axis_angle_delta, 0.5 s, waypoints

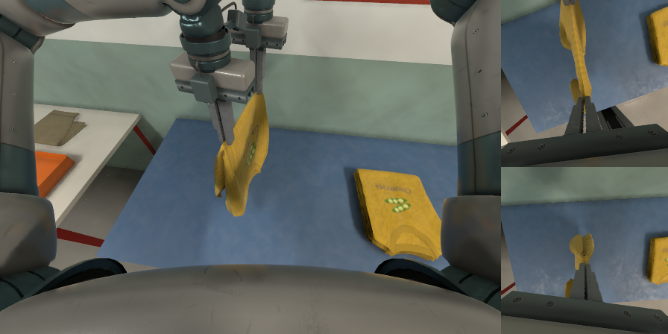R 608 -21 429, -1 -2 -100, -34 -94 2, 2. L 404 56 430, -1 -3 -100, -34 -94 3, 6. Base. Head 0 56. Camera 128 0 719, 56 0 -83, 0 -100 0

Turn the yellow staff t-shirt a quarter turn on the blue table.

right position: -13.1 -5.5 0.3; rotation: -0.18 0.14 -0.97 34.7; gripper: 0.0
left position: -5.5 4.5 0.2; rotation: -0.19 0.14 -0.97 34.8; gripper: 0.7
base: 0.0 0.0 0.0
head: 0.1 0.0
